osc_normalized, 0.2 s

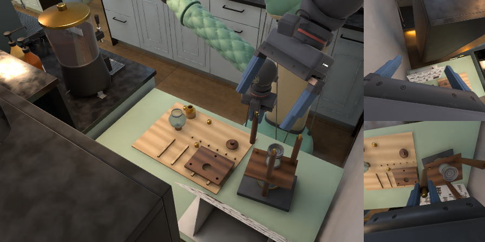R 764 139 332, 0 0 -100, -14 99 0, 20. L 1131 299 772, 56 -20 -81, -40 -91 -5, 110. Camera 1533 450 1164, -53 -46 -72, -60 80 -7

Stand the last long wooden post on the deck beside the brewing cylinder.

[0.006, 0.137, 0.000, 0.000, 0.000, 0.000, 0.99, -0.005, 0.006, 0.003, 0.000, 0.000, 0.000, -1.00]
